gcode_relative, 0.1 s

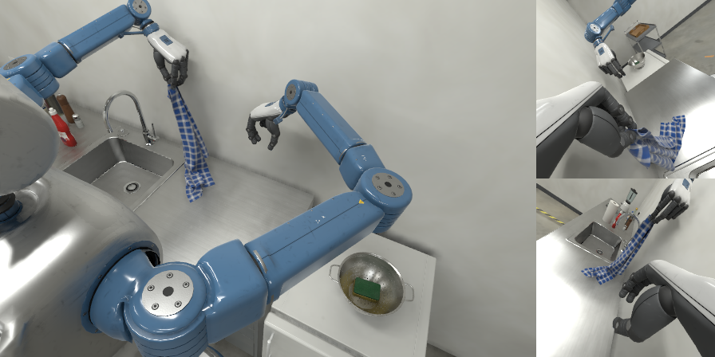R 794 -42 420, 0 1 -100, 19 98 1, 46, tips 21 33 176, 34 100 178, 9 100 178, -14 58 93, -30 55 85. L 829 380 529, 0 -1 -100, 0 100 -1, 0, tips 23 -50 175, 34 -66 177, 8 -63 174, -14 -61 79, -31 -60 72. Camera -10 -437 1149, 63 29 -72, 45 -89 3

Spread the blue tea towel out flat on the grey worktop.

T1 G91 G1 X-3.3 Y15.3 Z-17.9 A-0.1 B-0.4 C-1.8 S46.2
T2 G91 G1 X-0.4 Y4.2 Z-4.7
